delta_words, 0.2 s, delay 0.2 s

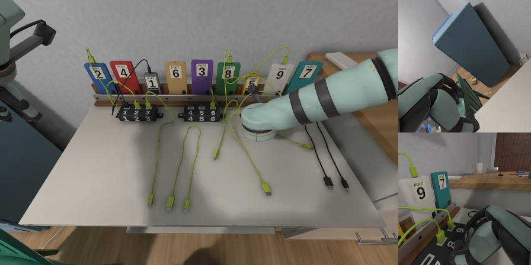R 239 373 393, 4 66 75, 100 -5 0, 14, tips 16 20 90, 14 56 92, 5 37 55. L -325 219 204, 1 100 0, 100 -1 0, 15, tips 14 -20 90, 14 -59 92, 5 -37 62. Base. Head 0 33. Camera 433, 0 77 63, 100 0 0

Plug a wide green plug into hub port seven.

R left 15 up 29 near 67 tipnear 24 ccw 2 tipright 3 open 2t499499500i500503499m500499507 L right 0t500500500i501499500m500500500 B500500500
